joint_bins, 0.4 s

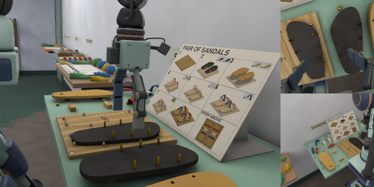R joints 51 31 11 120 -11 30 -31, 339 -270 90, 0 1 -100, -1 -100 -1, 124. Torso joints 398. Base. Camera 122 -788 283, 42 88 -23, 91 -42 5

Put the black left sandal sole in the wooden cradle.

148 154 124 94 125 135 104 230 128 128 128 128
